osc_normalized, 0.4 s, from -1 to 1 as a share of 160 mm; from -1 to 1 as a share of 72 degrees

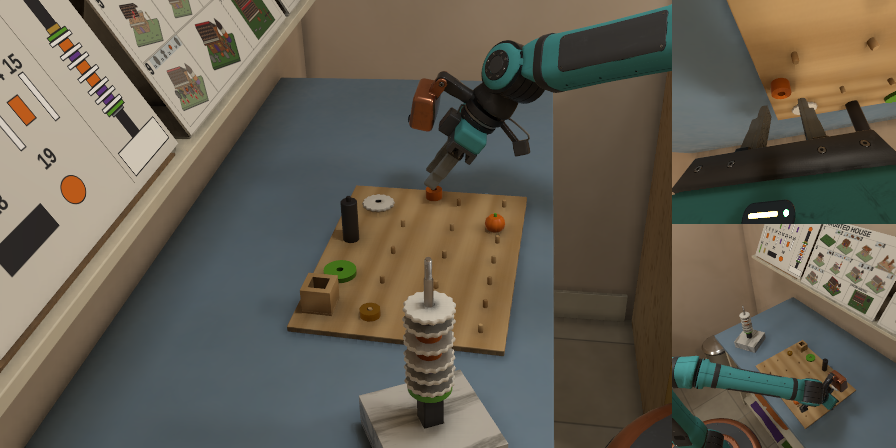R 582 -266 875, 58 4 -82, -5 100 1, 39. Camera 423 1002 1564, 22 -83 -52, -97 -22 -7

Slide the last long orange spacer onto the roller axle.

[0.002, 0.000, -0.035, -0.002, 0.003, 0.000, 0.29]
